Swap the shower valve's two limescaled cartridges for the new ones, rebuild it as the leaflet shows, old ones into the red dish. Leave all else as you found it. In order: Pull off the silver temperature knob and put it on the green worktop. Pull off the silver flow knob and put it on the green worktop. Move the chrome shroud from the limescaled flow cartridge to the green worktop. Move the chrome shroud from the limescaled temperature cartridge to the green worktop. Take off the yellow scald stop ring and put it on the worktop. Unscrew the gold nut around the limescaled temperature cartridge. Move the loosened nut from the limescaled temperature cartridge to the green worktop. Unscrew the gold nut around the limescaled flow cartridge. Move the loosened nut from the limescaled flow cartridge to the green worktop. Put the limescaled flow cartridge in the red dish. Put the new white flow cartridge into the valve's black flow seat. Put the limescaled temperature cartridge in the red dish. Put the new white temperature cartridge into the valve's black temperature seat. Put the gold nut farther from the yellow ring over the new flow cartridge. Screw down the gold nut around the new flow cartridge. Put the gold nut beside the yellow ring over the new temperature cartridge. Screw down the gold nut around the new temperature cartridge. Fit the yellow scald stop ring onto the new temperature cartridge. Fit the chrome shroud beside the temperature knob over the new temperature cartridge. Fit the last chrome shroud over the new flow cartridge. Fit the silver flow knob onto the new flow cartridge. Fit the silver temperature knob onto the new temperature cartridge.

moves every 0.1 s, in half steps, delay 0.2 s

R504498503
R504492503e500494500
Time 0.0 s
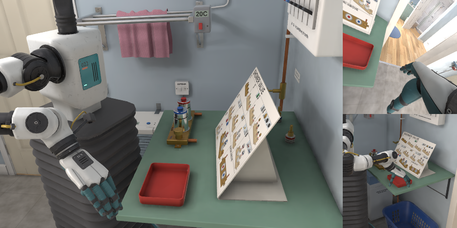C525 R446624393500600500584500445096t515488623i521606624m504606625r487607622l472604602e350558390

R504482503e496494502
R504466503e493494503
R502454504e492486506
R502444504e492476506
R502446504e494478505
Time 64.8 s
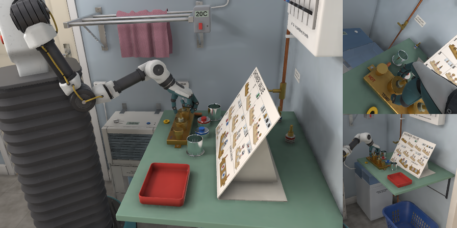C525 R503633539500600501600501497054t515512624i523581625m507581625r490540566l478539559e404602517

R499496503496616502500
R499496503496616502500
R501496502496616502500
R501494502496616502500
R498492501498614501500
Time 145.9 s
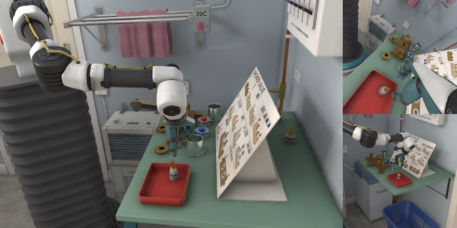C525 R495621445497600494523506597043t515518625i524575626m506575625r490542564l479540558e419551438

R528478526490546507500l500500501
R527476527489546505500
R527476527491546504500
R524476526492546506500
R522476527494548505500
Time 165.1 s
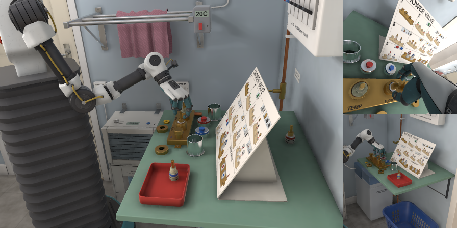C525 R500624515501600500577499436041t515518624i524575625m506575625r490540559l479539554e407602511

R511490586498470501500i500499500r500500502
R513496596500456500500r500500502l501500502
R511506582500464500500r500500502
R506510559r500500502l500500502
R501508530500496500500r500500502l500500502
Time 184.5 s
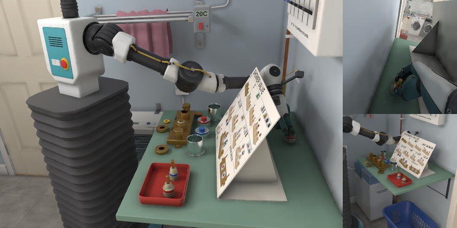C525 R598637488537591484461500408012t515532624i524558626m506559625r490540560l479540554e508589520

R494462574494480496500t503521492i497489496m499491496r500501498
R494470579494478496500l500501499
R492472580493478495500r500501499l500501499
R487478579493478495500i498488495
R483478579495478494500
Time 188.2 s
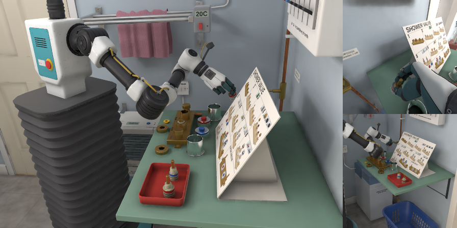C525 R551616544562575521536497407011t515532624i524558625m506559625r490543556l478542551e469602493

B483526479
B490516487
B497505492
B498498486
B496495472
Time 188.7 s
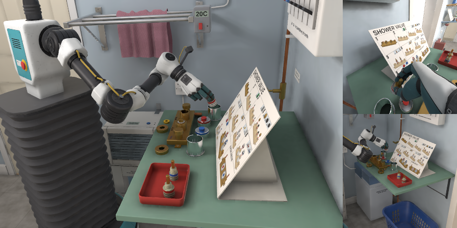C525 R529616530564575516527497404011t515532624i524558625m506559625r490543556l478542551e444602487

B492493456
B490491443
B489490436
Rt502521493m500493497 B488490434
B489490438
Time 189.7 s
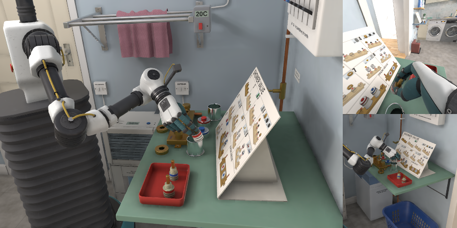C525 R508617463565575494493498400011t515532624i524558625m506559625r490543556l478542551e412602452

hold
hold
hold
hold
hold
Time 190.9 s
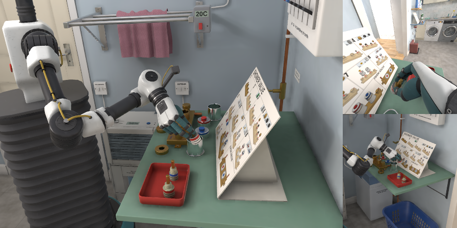C525 R507617460565576492491497400011t515532624i524558625m506559625r490543556l478542551e411602451

Re485494520
Re485488523
Re483486524
Re483482524
Re484480521
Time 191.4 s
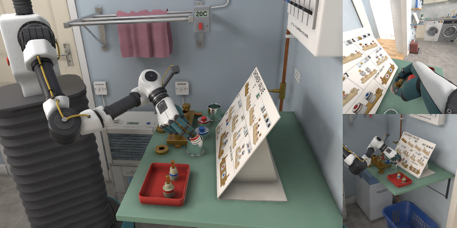C525 R507617460565575492491497400011t515532624i524558625m506559625r490543556l478542551e408602456

Re485478520
Re486476518
Re486474518
Re488474517
R499496503e491476513
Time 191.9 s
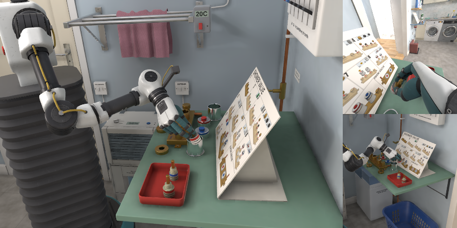C525 R507617460565576492491497400011t515532624i524558625m506559625r490543556l478542551e404597462

Re494480510
R498496501e495484504
Re496490502
hold
hold
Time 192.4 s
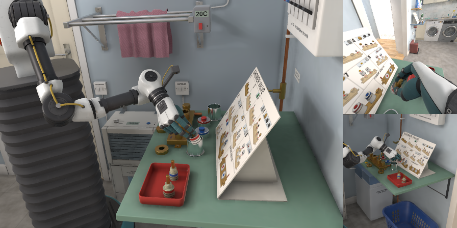C525 R507617460565575492491497400011t515532624i524558625m506559625r490543556l478542551e402592466

hold
hold
hold
R503498501500500504500
R509506500501500511500
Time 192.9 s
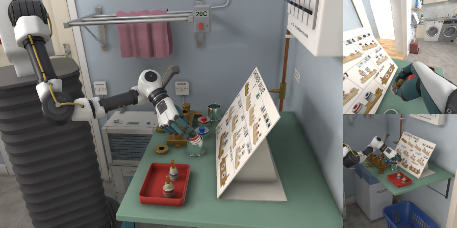C525 R507617460565575492491497400011t515532624i524558625m506559625r490543556l478542551e401592467

R522520496502502521500t504521492
R534534492505502533500
R541542489508502543500
R541544489507500546500
R530540492505500533500
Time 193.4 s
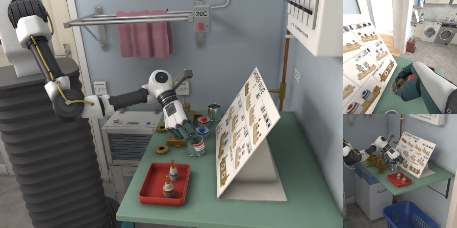C525 R511623459550586494491498400011t515532624i524558625m506559625r490543556l478542551e409592472

R514534497502500519500
R503520501
R498504501
R496496500500500500500
hold
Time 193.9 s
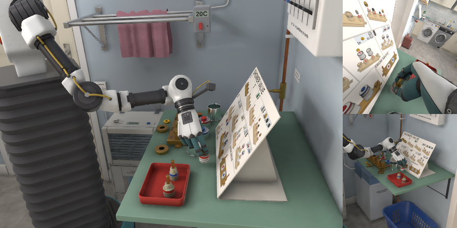C525 R517633457531595497491500400011t515532624i524558625m506559625r490543556l478542551e422589482

Rt503521493i497486495
hold
hold
hold
hold
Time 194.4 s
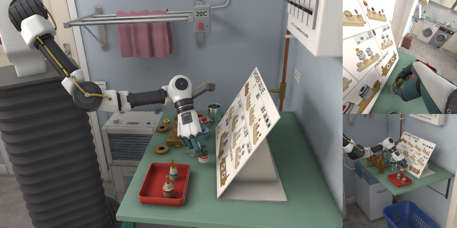C525 R516633457531595497491500400012t515532624i523559626m506559625r490543556l478542551e422589482

R496494500
hold
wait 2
R497494504495500498500
R497496508488500497500
R497510508
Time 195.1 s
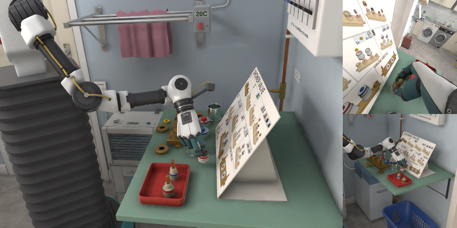C525 R516633457531595497491500400012t515532624i523559626m506559625r490543556l478542551e422589482

R498522505t502521492i498486494m500494498
R498524501
R498518501
R498506501
hold
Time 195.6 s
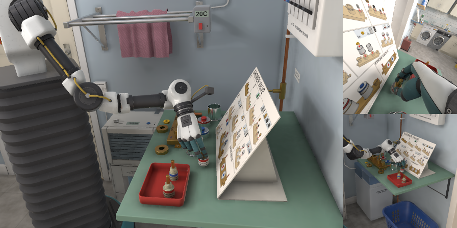C525 R516637458532594492491495401012t514532624i523558625m506560625r490543556l478542551e422591485

R496496502
hold
hold
R498498501t502511497i499493498m500496499
Rt500500501i500499500m500499500
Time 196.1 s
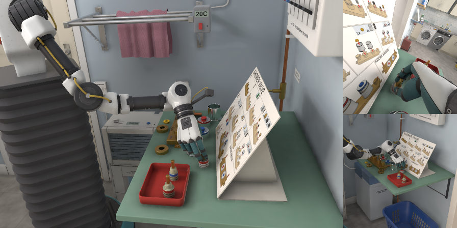C525 R516638458532594492491495401011t514532624i523558625m506560625r490543556l478542551e422591486

Rt500498500i500502500m500502500
Rt500497500i500504500m500505500
Rt500491499i500512499m500512500r500499502l500499501
R498492501t501485499i500518499m500518500r501497503l501497503
R498472501t501490500i500512500m500512500r500498506l500499504
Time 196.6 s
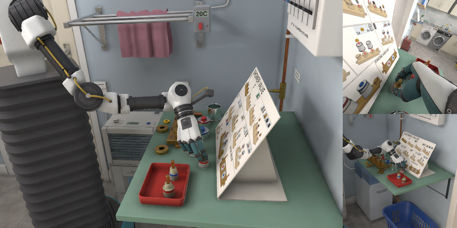C525 R516638458532594492491495401018t514529625i524562626m506563625r490543556l478542551e422591486

R498450501t501496500m500504500r500499504l501499503
R500432500502500508500r500500503
R501426502502502519500t500501500i500499500r500500502l500500503
R506438499507502537500r500500502l500500503
R507464501512500548500r500500502
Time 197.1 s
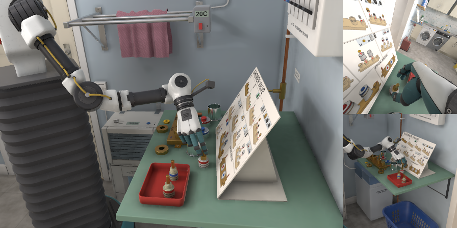C525 R516631458530595493491495401043t515518624i524576625m506576625r490540562l478539555e422589484

R505492502510500539500r500500502l501500502
R501512502507500523500r500500502
R496514502r500500502
R496504500
hold
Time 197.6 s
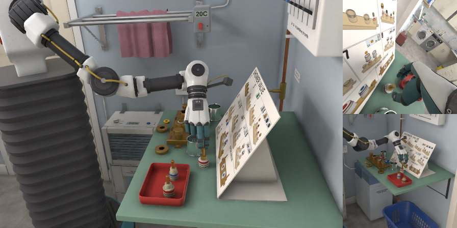C525 R517625458500600500491500400042t515518624i524575625m506576625r490540565l479539559e437579490

hold
hold
R498512501t500505500i500495500m500495500
R498530501
R496544502i500495500m500495500
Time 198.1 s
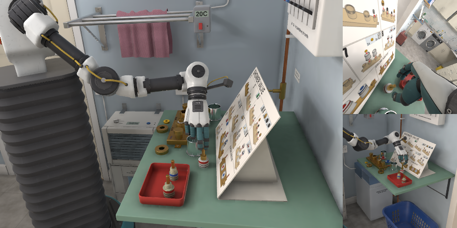C525 R516626458500600500491500400042t515518624i524575625m506576625r490540566l479539559e437579490

R496548502t500504500i500495500m500495500
R496540502i500495500m500495500
R496528502t500504500i500495500m500495500
R498510501t500504500i500495500m500495500
Rt500504500i500495500m500495500
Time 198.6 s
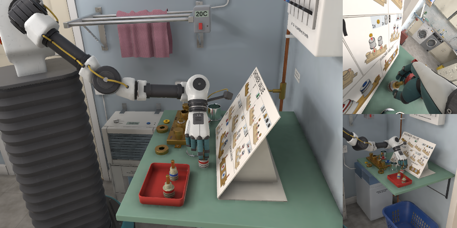C525 R516637458500600500491500400026t515525624i524566625m506567625r490540566l479539559e438579493

R498496501500498500500t500504500i500495500m500495500
R496496500t500504500i500495500m500495500
Rt500504500i500495500m500495500
Rt500501500i500498500m500499500
Rt500509498i499497499m500497498r500500499
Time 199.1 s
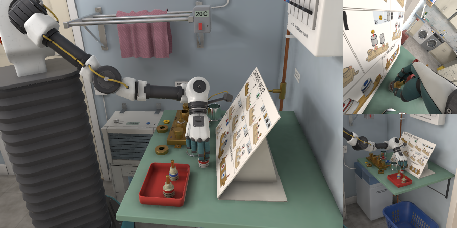C525 R516638458500600500492500400015t515530625i524559626m506560626r490540566l479539559e438579494

R496494502t501517494i498493497m499493496r500500497l500500497
R496486502t502522492i498490496m499490495
R500472504r500500497
R514450511t502520493i498489496m500489495r500500497l501501498
R527434524l501501498
R537430549500502500500r500500497l501501498
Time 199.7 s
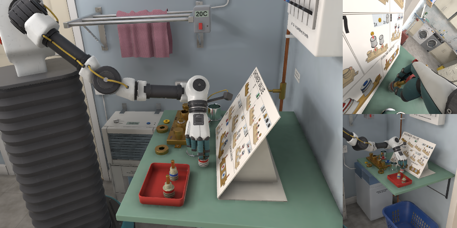C525 R517637458500600500492500400011t516532624i524558625m506559625r490540563l479539557e438579493

R533442568l500500498
R524452586r500501497l500500498
R510460598
R493468605500498500500r500501498l500501498
R483474611499494498500
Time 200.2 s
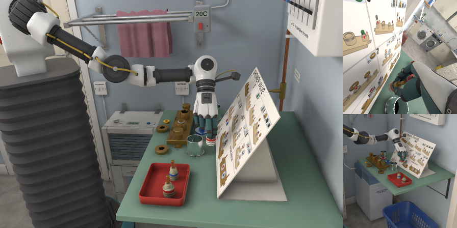C525 R525623471500600500491500400011t516532624i524558625m507559625r490540559l479540553e446571503

R471480614500480500500
R466484612500464500500r499501499
R458490611500454500500
R456492610500454500500
R453496609500462500500r500502499
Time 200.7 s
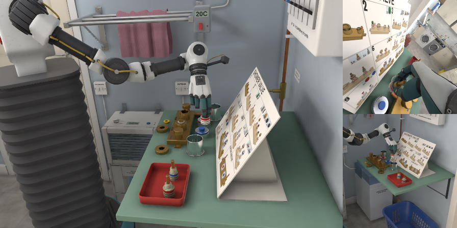C525 R521617498500600500504500400011t516532624i524558625m507559625r490541557l478541551e440579516

R451500610501470502500
R449506605501482502500
R451512600
R459520580
R471524554
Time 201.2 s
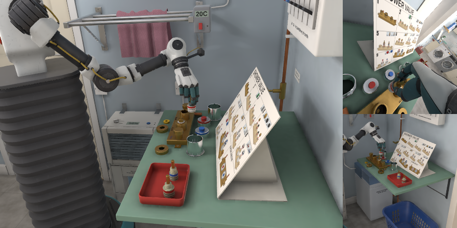C525 R510617526500600500534500406011t516532624i524558625m507559625r490543556l478541551e426588530

R484516528
R494506510
hold
hold
hold
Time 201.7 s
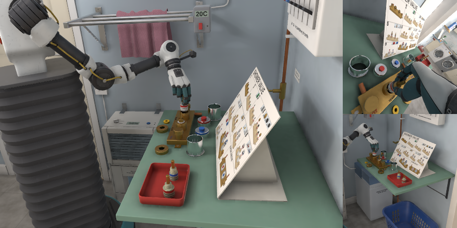C525 R504622539500600500535500406011t516532624i524558625m507559625r490543556l478541551e420589538

R496510502
R496524502
R496532500
R497530499
R498524501
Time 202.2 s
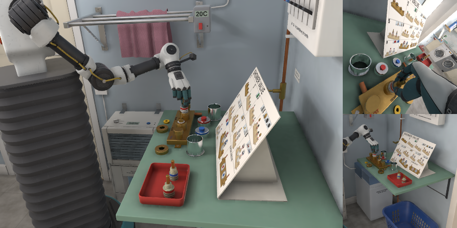C525 R504626539500600500535500406011t516532624i524558625m507559625r490543556l478541551e420589538

R496516502
R496506502
hold
hold
Rt501511497i499495498m499494498
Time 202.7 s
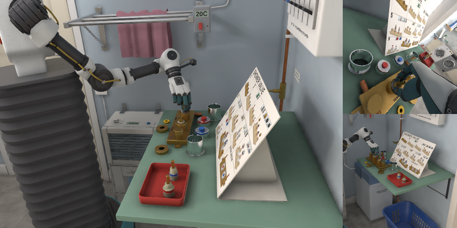C525 R504631539500600500535500406011t516532624i524558625m507559625r490543556l478541551e419590537

Rt499500500i500499500m500499500
Rt500498500i500502500m500502500
R498494501t500496500i500504500m501504500
R498472501t500491500i501513500m500512500r500499502l500499502
R498444501t500478500i499524500m500524500r500496503l500499504
R496420502499498498500t500479500i500525500m499523500r500499505l500499503
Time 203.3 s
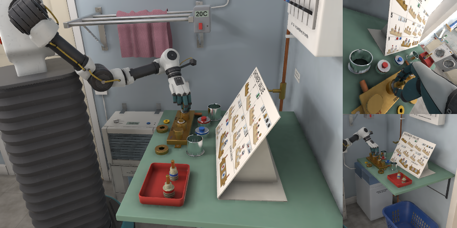C525 R504631539500600500535500406016t515529624i524560625m507561625r490543556l478541551e419590537

R494414496499494498500t500486500i499516500r500499503l501499505
R487430477500478500500r500501505
R477454453500460500500i500501500l501499504
R466476425500450500500l500500502
R458486409500448500500r500500502l500500501
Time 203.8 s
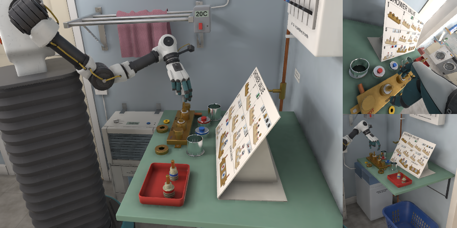C525 R503614537500600500541500409066t515506625i523588626m506587625r490541562l479540557e419590537

R454496400500450500500
R454502400500450500500r500499501
R456508399498450501500r500499501
R457514403497452499500
R456526406499464498500
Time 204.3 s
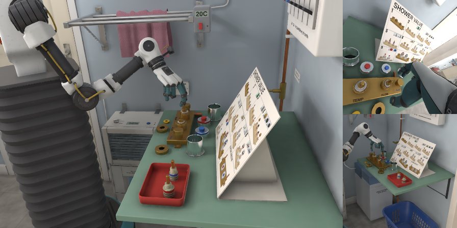C525 R493612515500600501576500435066t515506625i524587626m506587625r490541565l479539559e406602511

R457534412500478500500
R462544425501488502500
R469552442501490502500
R480564459500484500500
R488570470500476500500
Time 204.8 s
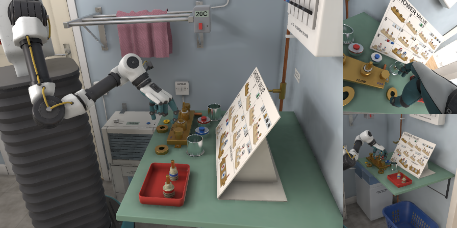C525 R483620491500600499591499458066t515506625i524587626m506587625r490540566l479539559e392592463

R495570485500478500500
R497558495500486500500
R499536503
R499512503500498500500
R502500504
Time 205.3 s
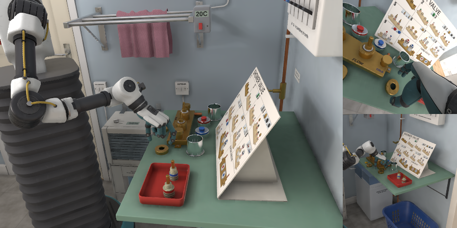C525 R480637484500600500596500473066t515506625i524587626m506587625r490540566l479539559e384585452

hold
hold
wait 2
R501498502
R502500504
hold
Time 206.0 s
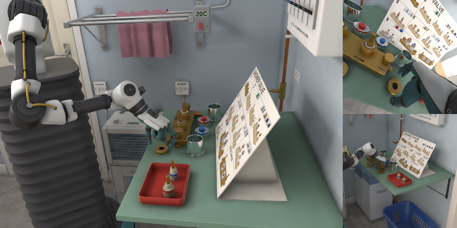C525 R480639484500600500597500474066t515506625i524587626m506587625r490540566l479539559e384586454

hold
hold
R503512501t500504500i500497500m500495500
R503526501
R501530502t500504500i500497500m500495500
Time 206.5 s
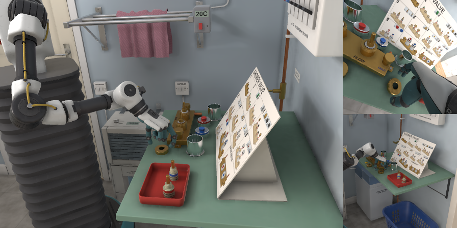C525 R480639484500600500597500474066t515506625i524587626m506587625r490540566l479539559e384587454

R499524503t500504500i500496500m500495500
R501514502t500504500i500496500m500495500
Ri500496500m500495500
R501498502499498498500t500504500i500495500m500495500
Rt500504500i500495500m500495500
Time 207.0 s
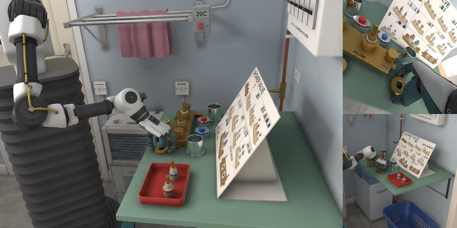C525 R480646484500600500597500474052t515513625i524581626m506579625r490540566l479539559e382590458

R499498503500500500500i500495500m500499500
Rt499499500i500494500
Ri500494500
Rt500505499i500498499m500497499
Rt501515498i499496499m500493498r500500498l500500498
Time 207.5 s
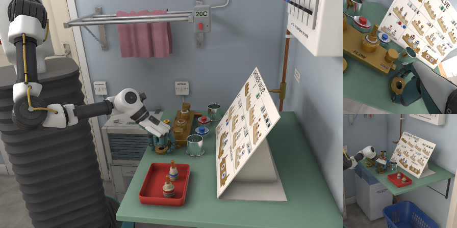C525 R480645484500600500597500474047t515513625i524575626m506576626r490540566l479539559e382590458

Rt502523496i499493498m500491497r500500497
R501488502t502522496i499491498m500490497r500500497l501500497
R499474503t501522496i499489498m500489497r500500497
R500448504t501521496r500500497l501501498
R500430509r500500497l501501498
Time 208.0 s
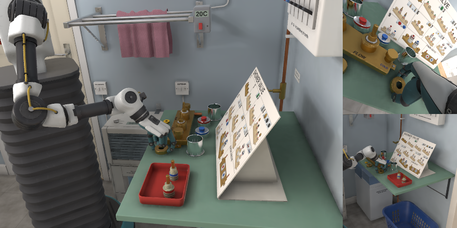C525 R480645484500600500597500474044t516516624i524574625m506575625r490540563l479539557e382590458

R501420526500496500500r500500497l500500498
R506420548500488500500l500500498
R515424573500470500500r500501497l500500498
R525432588500452500500
R534444588500442500500l500501498
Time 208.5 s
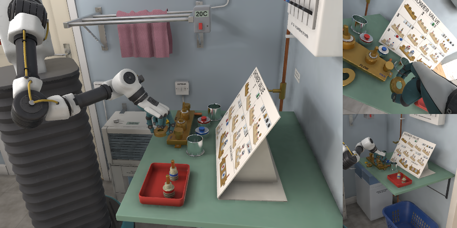C525 R481627490501600500598499480044t515516624i524574625m506575625r490540559l479540553e387584452

R539456576498440501500
R543468561500438500500r499501499
R544478550500438500500
R549486541500438500500
R550496538500442500500r500502499l500501500
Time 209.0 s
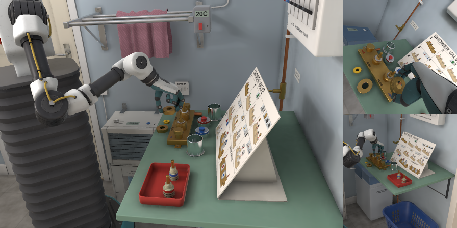C525 R490616509500600500595500530044t515516624i524574625m506575625r490541556l478541551e399589461

R538522528502456499500
R522548518502472499500
R508562507
R501560502
R498540501
